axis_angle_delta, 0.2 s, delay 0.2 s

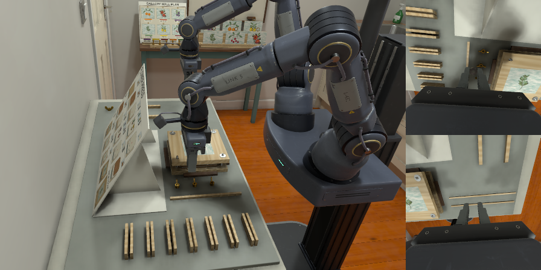R 448 -271 159, 0 -1 -100, 1 -100 1, 20. L 492 146 117, 0 0 -100, 0 -100 0, 18. Base. Camera 619 835 656, -18 -83 -53, -98 17 7

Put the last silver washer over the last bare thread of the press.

right position: 0.0 0.0 0.0
left position: 1.9 -9.3 0.0; rotation: -0.90 0.42 -0.09 0.3; gripper: 0.0
base: 0.0 0.0 0.0
